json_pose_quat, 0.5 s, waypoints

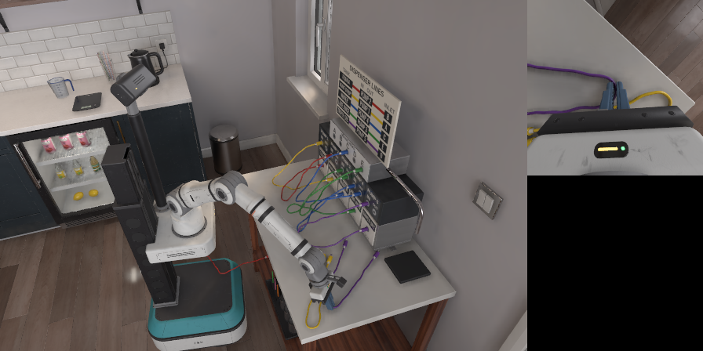R 588 -527 798, 28 -20 -94, -58 -82 0, 5. Base. Camera 334 -1244 1997, 6 78 -63, 99 -12 -6
{"arm": {"position": [0.588, -0.527, 0.798], "rotation": [0.053, 0.939, -0.297, 0.165], "gripper": 0.005}, "base": [0.000, 0.000, 0.000]}

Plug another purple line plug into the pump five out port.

{"arm": {"position": [0.499, -0.518, 0.804], "rotation": [0.051, 0.940, -0.293, 0.168], "gripper": 0.000}}
